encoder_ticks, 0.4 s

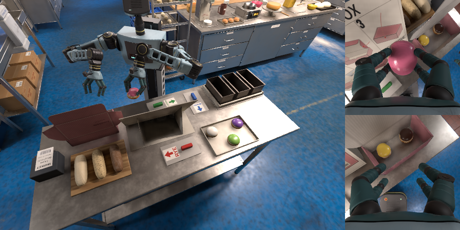R joints 78 48 -64 124 -121 98 -23, 501 -153 190, 57 0 -82, 0 -100 0, 65, tips 19 -41 131, 19 41 131, -19 41 131, -19 -41 131. L joints 92 44 -65 118 -108 96 -23, 500 119 265, 58 -10 -81, -6 -99 9, 44, tips 19 30 131, 19 -30 131, -19 -29 131, -19 30 131. Torso joints 691. Base. Camera 1077 465 863, -61 -13 -78, -24 97 2
2940,2592,1324,3463,676,3158,1791,65,19,-41,131,19,41,131,-19,41,131,-19,-41,131,3099,2549,1314,3396,821,3142,1791,44,19,30,131,19,-30,131,-19,-29,131,-19,30,131,691,0,0,2048

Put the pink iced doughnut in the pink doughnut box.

2940,2592,1324,3463,676,3158,1791,65,19,-41,131,19,41,131,-19,42,131,-19,-41,131,3097,2554,1315,3397,823,3139,1788,41,19,29,131,19,-28,131,-19,-28,131,-19,29,131,691,0,0,2048
